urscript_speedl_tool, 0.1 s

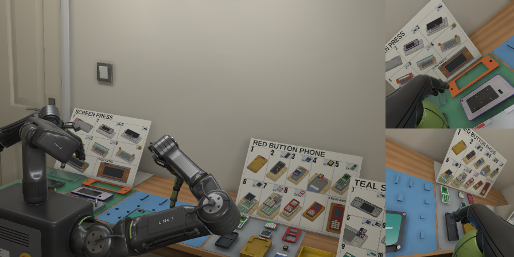R 19 580 1328, 0 100 1, 82 0 58, 96, tips 15 -12 123, 21 103 125, 4 106 125, -12 107 122, -28 104 102. L -431 579 1650, 0 100 0, -41 0 -91, 96, tips 15 12 123, 21 -106 124, 4 -106 125, -13 -107 122, -28 -104 102. Base. Camera 726, 1 25 97, 100 -6 0

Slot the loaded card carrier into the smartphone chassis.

halt
